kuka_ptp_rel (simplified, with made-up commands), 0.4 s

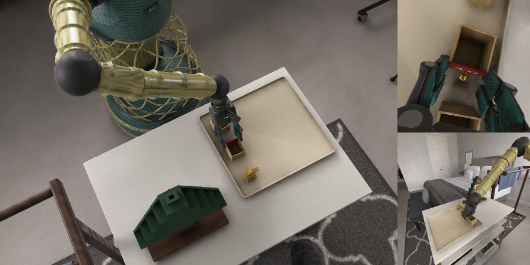R joints 120 22 43 116 -108 -54 112, 723 -62 39, 42 -10 -90, -24 -97 -1, 53. Torso joints 536. Base. Camera 1206 -472 1491, -36 21 -91, 62 78 -6

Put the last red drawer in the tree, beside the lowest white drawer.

PTP_REL {A1 2.42, A2 0.85, A3 0.57, A4 0.73, A5 2.69, A6 -0.45, A7 -2.05}
GRIP(48.5)
